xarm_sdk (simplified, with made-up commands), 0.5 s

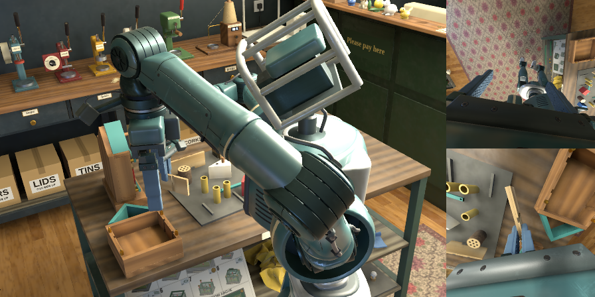R 365 -414 156, 1 1 -100, 55 83 1, 7. L 327 228 536, 0 0 -100, 0 -100 0, 110. Base. Camera 257 877 935, -5 -88 -48, -100 9 -5
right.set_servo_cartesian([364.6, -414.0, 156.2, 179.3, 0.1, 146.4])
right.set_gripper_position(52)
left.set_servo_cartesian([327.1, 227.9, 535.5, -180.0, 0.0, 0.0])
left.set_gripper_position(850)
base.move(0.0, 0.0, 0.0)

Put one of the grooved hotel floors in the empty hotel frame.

right.set_servo_cartesian([396.2, -362.4, 153.9, 179.6, 0.2, 168.4])
right.set_gripper_position(0)
left.set_servo_cartesian([327.2, 228.1, 535.4, -180.0, 0.0, 0.0])
base.move(0.1, 0.1, 0.0)
